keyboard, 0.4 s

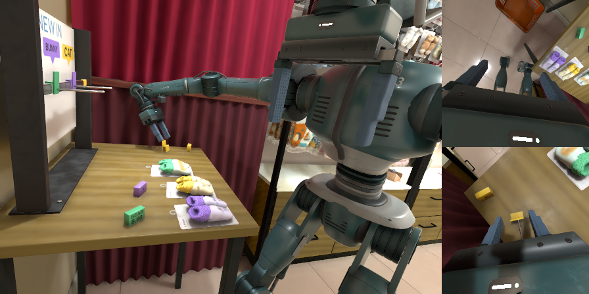R -207 244 931, 57 81 -13, -22 0 -98, 54. L 121 30 285, 0 100 0, -62 0 79, 110. Base. Camera 304, 4 26 96, 99 -14 0

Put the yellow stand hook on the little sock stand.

R> d4 f18 s1 x34
